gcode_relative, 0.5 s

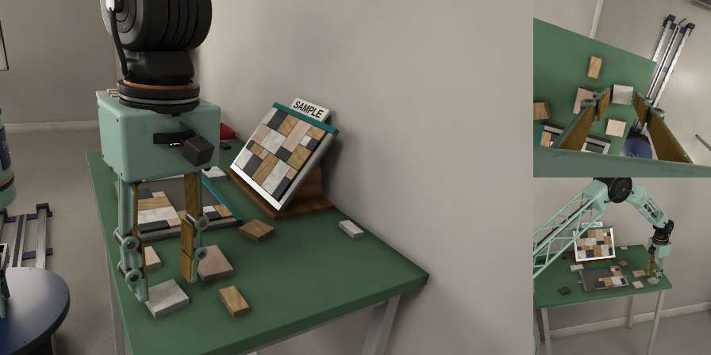R 407 -854 52, 0 0 -100, -98 -19 0, 60. Base. Camera 309 -1283 384, 46 80 -38, 88 -47 8

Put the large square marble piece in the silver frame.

G91 G1 X-0.3 Y0.5 Z-15.0
